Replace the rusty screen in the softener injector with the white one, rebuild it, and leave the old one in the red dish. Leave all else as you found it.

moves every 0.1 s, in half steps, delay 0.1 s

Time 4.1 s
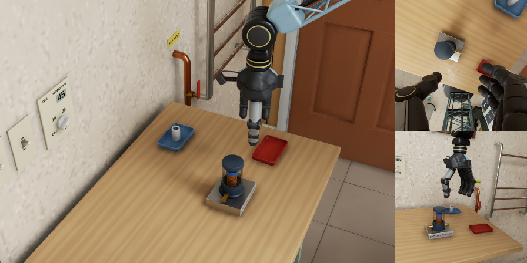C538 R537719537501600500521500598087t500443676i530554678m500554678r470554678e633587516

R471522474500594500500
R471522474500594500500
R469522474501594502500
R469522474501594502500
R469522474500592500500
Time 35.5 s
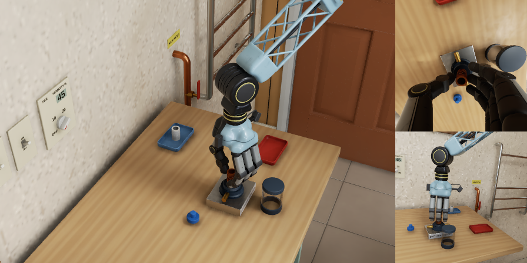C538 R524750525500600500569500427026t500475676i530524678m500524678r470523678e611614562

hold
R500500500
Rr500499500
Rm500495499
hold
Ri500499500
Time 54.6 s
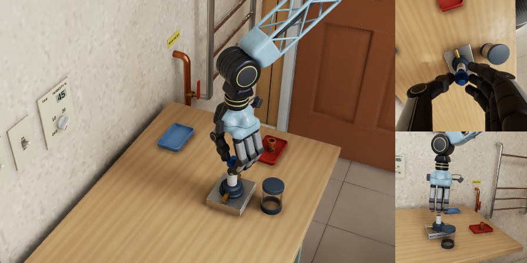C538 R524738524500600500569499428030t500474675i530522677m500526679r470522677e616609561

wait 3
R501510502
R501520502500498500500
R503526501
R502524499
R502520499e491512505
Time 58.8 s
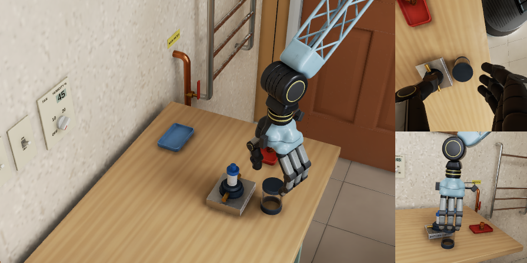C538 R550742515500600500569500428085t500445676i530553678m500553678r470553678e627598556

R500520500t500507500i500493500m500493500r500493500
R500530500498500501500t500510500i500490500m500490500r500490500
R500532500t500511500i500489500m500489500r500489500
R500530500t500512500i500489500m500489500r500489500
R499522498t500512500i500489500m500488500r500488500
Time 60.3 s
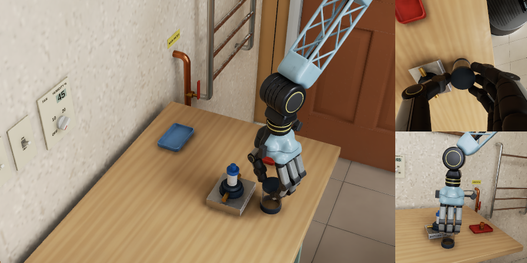C538 R550751515500600500569500428051t500466675i530528677m500540679r470528677e623602557

Rt500511498i500498500m500484497r500498500
hold
R500498500i500498500m500483497r500498500
R500488500
R499470503498500501500
R494440506496496499500
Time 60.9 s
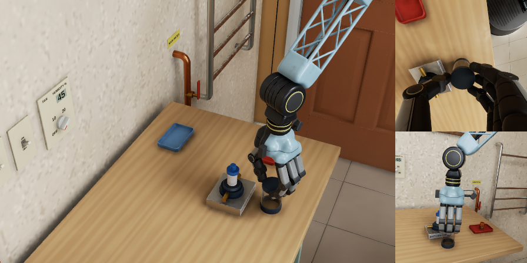C538 R550749515500600499569499428051t500466675i530526677m500540679r470527677e625600557

R488416508496490499500
R475402512497480499500t500510498i500501500r500499500
R464402513497470499500m500484497
R457414516497462499500t500509498
R453432517499460498500r500500499
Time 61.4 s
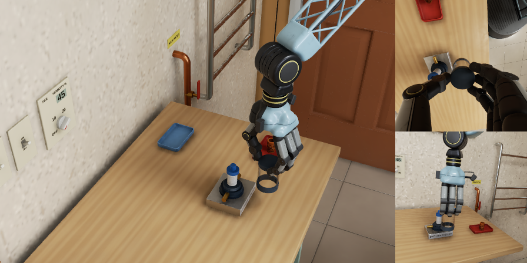C538 R544727518501600496580497440051t500466676i530527677m500540679r470527677e633597562

R452448515499460498500
R452460513500460500500
R453472517500460500500
R453478517502460499500
R452488515502460499500
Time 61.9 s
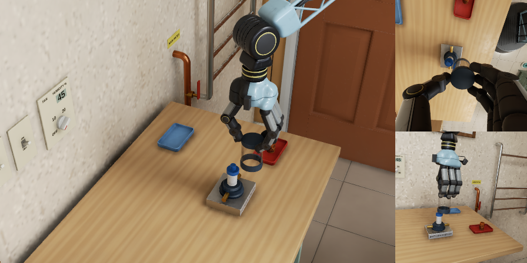C538 R532716522503600497596496472051t500466676i530527677m500540679r470527676e627603567

R456496514501462502500t500511498i500499500r500499501
R466508511501470502500e473534519
R477516507501480502500
R490514501
Rt500509498m500486498
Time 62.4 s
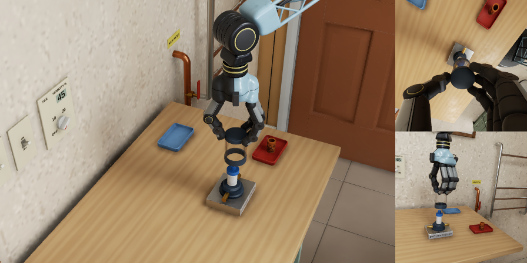C538 R523717525503600498600497499051t500466676i530526677m500540679r470527677e621611571

R502500499500500500500t500508498i500501501
Rm500487497r500500499
Rt500507498i500501500
R500498500i500501500m500487498r500501500
Rm500485498
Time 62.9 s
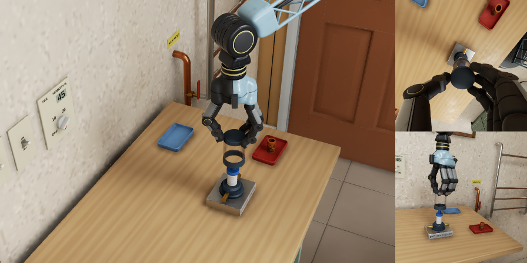C538 R523717525503600498600497499051t500465676i530527677m500540679r470527676e621611571

Rt500508498m500485497
Ri500499500
Rt500509498
R500500500
R502510499501500502500
R501522497501500504500
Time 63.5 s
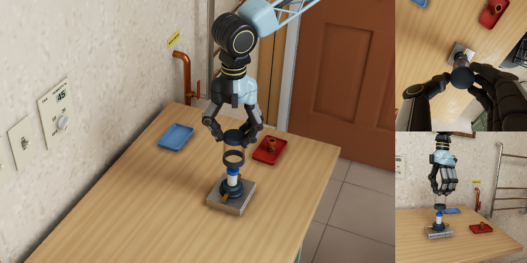C538 R523717525503600498600497499051t500465676i530527677m500539679r470528677e621611571

R501542497501500504500
R500558500501500504500
R501566502
R500562500
R500546500
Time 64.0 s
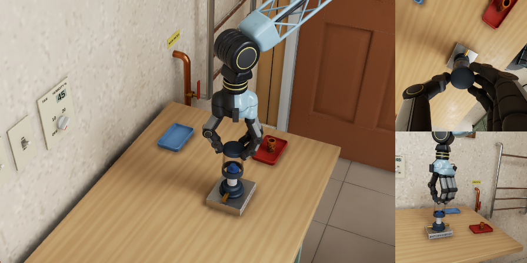C538 R523730524501600499600499499051t500465676i530527677m500539679r470528677e617615572

R500532500
R500518500
R500514500
hold
hold
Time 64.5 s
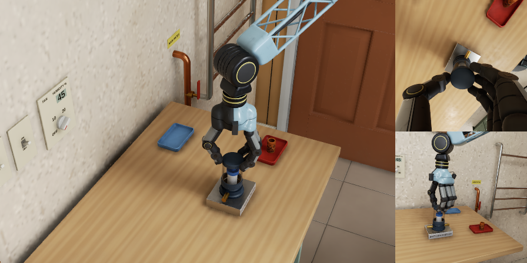C538 R523737524501600499600499499051t500465676i530527677m500539679r470528677e615617572

hold
R501502502500514500500
R501502502500532500500
R501500502500560500500
R501500502498584501500
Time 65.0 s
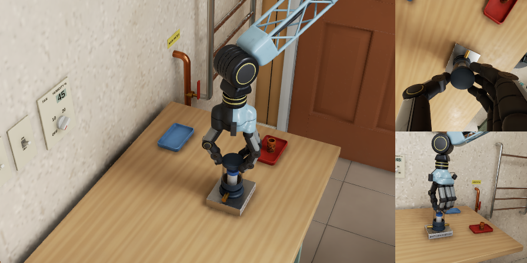C538 R523737524501600499599499484051t500465676i530527677m500539679r470528677e616615569

R501502502498596501500e506472465
R501500502500598500500
R501500502500598500500
R503500501500598500500
R503500501500598500500
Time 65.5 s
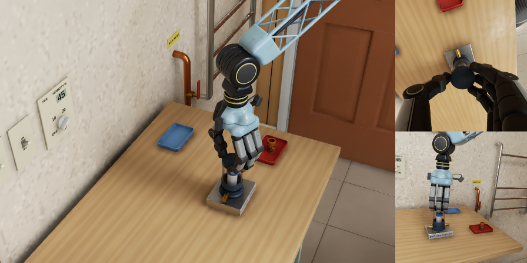C538 R523737525499600498561499421051t500466676i530527677m500539679r470528677e617609561

R500502500500598500500
R502500499500598500500
R502500499500598500500e501482458
R500500500500598500500t500507498i500501500
R500500500500598500500
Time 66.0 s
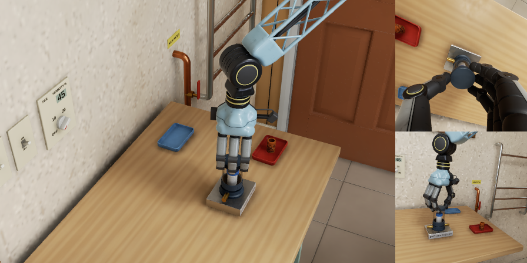C538 R524737525498600500478499402051t500466676i530527677m500539679r470528677e618603549

R499500498500600500500
R499500498500600500500
R500500500500598500500t500510498i500499500m500485497r500499500
R500500500500598500500t500511498m500485497r500498500
R500500500500598500500
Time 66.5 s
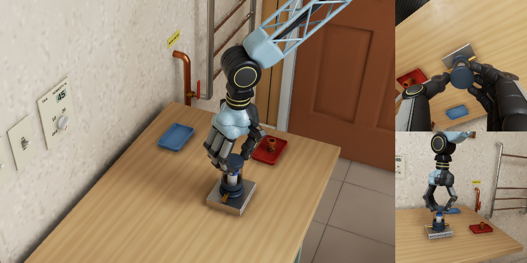C538 R524737525499600501411500454051t500465676i530528677m500539679r470528677e618599537

R500500500500598500500
R498500501500600500500
R498500501500602500500t500509498r500501500
R498500501500604500500m500486497
R498500501500604500500t500509498i500501500e497502463
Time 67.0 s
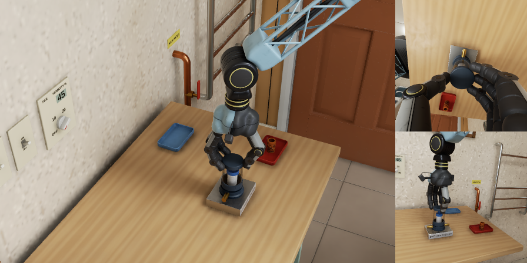C538 R524737524501600501412500548051t500465676i530527677m500538679r470526677e617598524

R498500501500602500500r500501500
R498500501500602500500
R498500501500602500500
R498500501500604500500t500510498i500499500
R499500503500604500500m500486497r500499500
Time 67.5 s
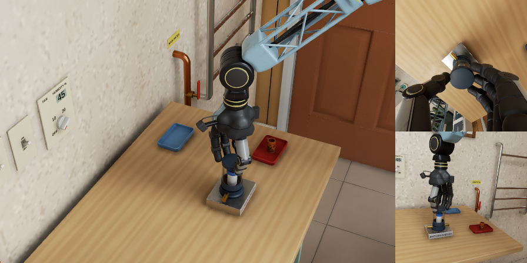C538 R524737524501600500484500599051t500464676i530527677m500538679r470527677e616599514

R498500501500602500500
R499500503500602500500
R499500503500602500500
R499500503499602498500
R499500503499602498500
